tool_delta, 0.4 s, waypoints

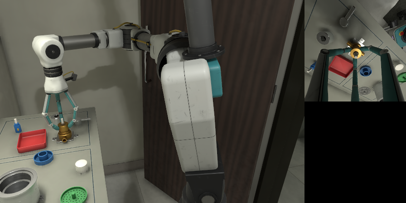R -343 490 804, -1 100 0, 42 0 -91, 32, tips 0 -20 198, 21 12 199, -21 11 199. Base. Camera 548, 0 44 90, 100 0 0

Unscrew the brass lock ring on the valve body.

R499501499500500381485t500514495i479487492m523491492 B500500500
